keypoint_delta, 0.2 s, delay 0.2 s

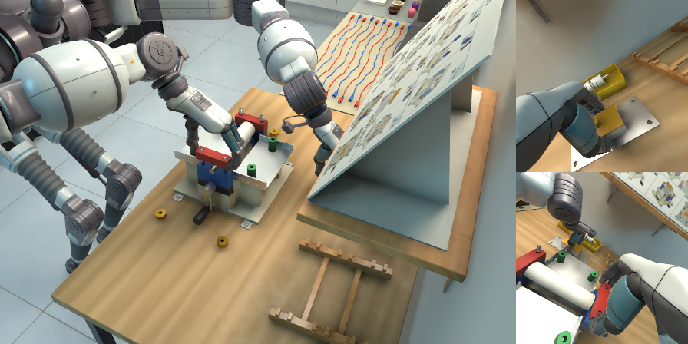R -94 639 743, 0 100 0, 89 0 -45, 79, tips 21 8 153, 33 108 155, 9 108 154. L 210 775 796, 0 100 0, -89 0 45, 44, tips 22 -25 153, 33 -89 155, 9 -89 154. Base. Camera 1607, 1 68 73, 100 -1 0

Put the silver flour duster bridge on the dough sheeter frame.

R500513500513500493487500507t502536495i499482499m500483498 L500500500513500493486500507t503469492i498516496m499516495 B500500500
